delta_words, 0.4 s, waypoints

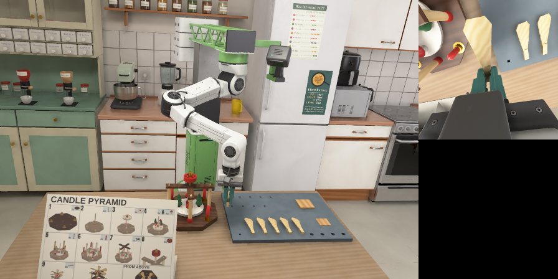R 118 688 1120, 0 100 0, 100 0 -4, 11. Base. Camera 834, 2 36 93, 100 -6 0

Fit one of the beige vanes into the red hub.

R left 103 up 81 away 80 cw 15 close 11 B500500500
